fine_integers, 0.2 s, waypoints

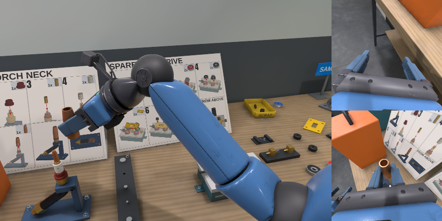R 642 114 221, 59 60 -55, 72 -70 1, 26. L 411 368 -19, 63 53 -57, 64 -77 0, 94. Base. Camera 177 168 479, 74 -48 -47, -54 -84 -1
64231,11356,22093,-22836,-9735,-12403,2591,41085,36757,-1866,-23839,-8640,-12451,9400,0,0,0

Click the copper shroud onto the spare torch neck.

62412,14869,24261,-22230,-10526,-12077,25,41079,36763,-1864,-23843,-8639,-12452,9400,7,-13,0
